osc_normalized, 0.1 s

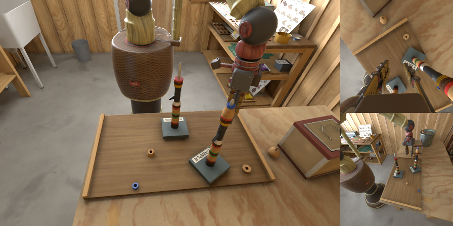R 544 475 208, 0 6 -100, 98 -22 -1, 45. Camera 1018 332 622, -72 -10 -69, -18 98 4

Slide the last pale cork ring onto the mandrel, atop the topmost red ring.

[0.065, 0.078, -0.110, 0.000, 0.002, -0.007, 0.31]
